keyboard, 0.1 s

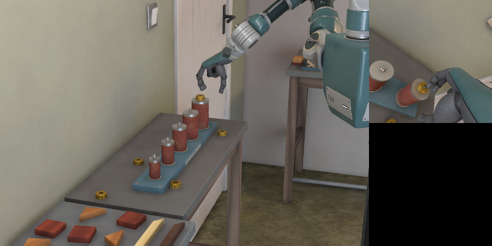R 92 588 1985, -1 99 12, -89 -6 46, 50, tips 15 14 124, 24 80 125, 6 79 126, -10 40 66, -22 39 59. Base. Camera 752, 0 34 94, 100 0 0

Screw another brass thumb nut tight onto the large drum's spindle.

> d2 f1 s1 i1 q4
